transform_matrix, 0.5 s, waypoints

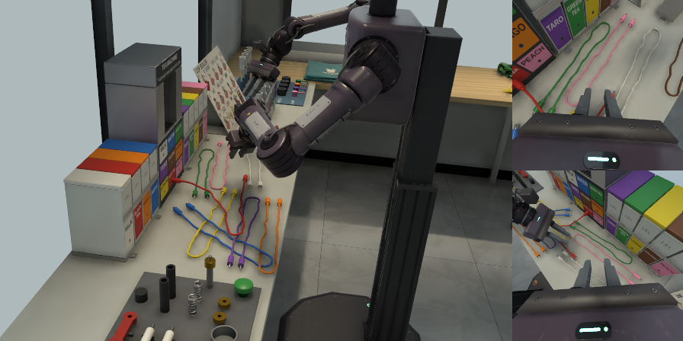R 441 -301 1025, 43 51 -74, 77 -64 0, 24. L 446 -100 880, 34 -48 -81, -82 -57 -1, 24. Base. Camera 200 1526 1620, 10 -89 -44, -99 -13 5
right matrix: 0.478 0.766 0.429 0.441 0.571 -0.643 0.511 -0.301 0.667 0.001 -0.745 1.025; gripper: 0.024
left matrix: 0.456 -0.821 0.343 0.446 -0.663 -0.571 -0.483 -0.100 0.593 -0.007 -0.805 0.880; gripper: 0.024
base: 0.000 0.000 0.000

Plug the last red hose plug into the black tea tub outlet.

left matrix: 0.195 -0.971 0.138 0.420 -0.795 -0.239 -0.557 -0.123 0.574 -0.001 -0.819 0.863
